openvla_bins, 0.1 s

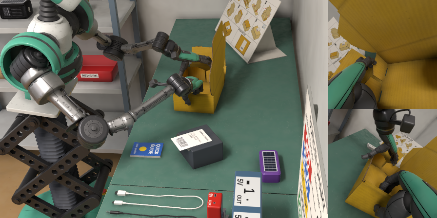R 101 -40 1811, 19 63 75, 29 -77 57, 23, tips 16 28 123, 24 65 125, 6 66 125, -10 42 59, -22 41 54. L 128 -130 1958, 21 82 54, -93 34 -16, 96, tips 15 36 106, 21 -130 107, 4 -130 108, -13 -131 104, -30 -124 84. Base. Camera 982, -8 -85 -53

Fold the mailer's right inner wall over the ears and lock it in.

128 128 128 128 128 128 20 128 129 128 128 128 128 128 128 128 128 128 128 128 128 128 128 128 128 128 128 128 255 128 128 128 128 128 128 128 128 128 128 128 128 128 128 128 128 128 128
